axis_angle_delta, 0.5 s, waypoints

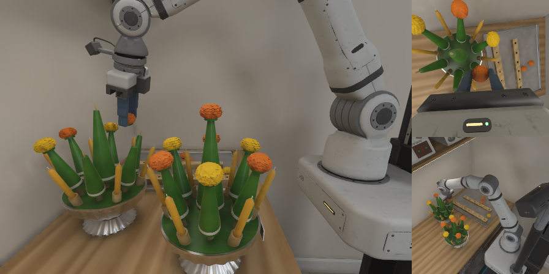R 655 38 1066, 22 -24 -94, -11 -97 22, 38. Base. Camera 441 547 1156, 3 -96 -26, -100 -4 0

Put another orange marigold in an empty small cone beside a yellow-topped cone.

position: 2.4 15.4 1.7; rotation: -0.97 -0.14 0.22 6.7; gripper: 3.5
base: 0.0 0.0 0.0
